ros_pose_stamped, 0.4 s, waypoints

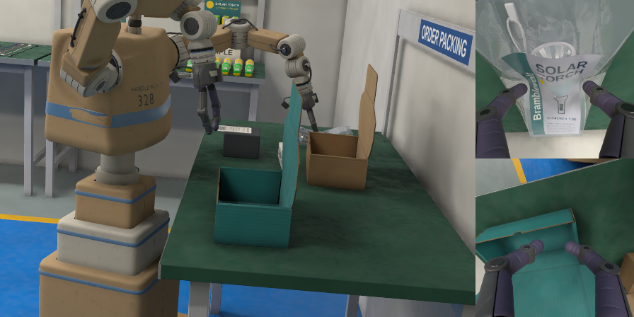R 368 -269 976, 21 0 -98, 0 100 0, 28, tips 0 -23 146, 0 21 146. L 482 534 815, 35 9 -93, -26 97 0, 74, tips 0 46 146, 0 -45 147. Base. Camera 880 -1854 1347, -26 93 -26, 95 29 8
right_pose: {position: {x: 0.3684, y: -0.2685, z: 0.9760}, orientation: {x: -0.002, y: 0.994, z: 0.000, w: 0.105}}
right_gripper: {position: 0.0277}
right_thumb: {thumb_x: 0.0000, thumb_y: -0.0229, thumb_z: 0.1465}
right_index: {index_x: 0.0000, index_y: 0.0214, index_z: 0.1465}
left_pose: {position: {x: 0.4818, y: 0.5344, z: 0.8148}, orientation: {x: -0.127, y: 0.975, z: 0.024, w: 0.183}}
left_gripper: {position: 0.0744}
left_thumb: {thumb_x: 0.0000, thumb_y: 0.0459, thumb_z: 0.1456}
left_index: {index_x: 0.0000, index_y: -0.0451, index_z: 0.1466}
base: {forward: 0.0000, left: 0.0000, turn_left: 0.000}

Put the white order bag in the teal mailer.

right_pose: {position: {x: 0.3687, y: -0.2686, z: 0.9760}, orientation: {x: -0.001, y: 0.995, z: 0.001, w: 0.104}}
right_gripper: {position: 0.0280}
right_index: {index_x: 0.0000, index_y: 0.0218, index_z: 0.1466}
left_pose: {position: {x: 0.4820, y: 0.5350, z: 0.8043}, orientation: {x: -0.126, y: 0.974, z: 0.025, w: 0.188}}
left_gripper: {position: 0.0745}
left_thumb: {thumb_x: 0.0000, thumb_y: 0.0464, thumb_z: 0.1461}
left_index: {index_x: 0.0000, index_y: -0.0453, index_z: 0.1467}
base: {forward: 0.0000, left: 0.0002, turn_left: 0.000}
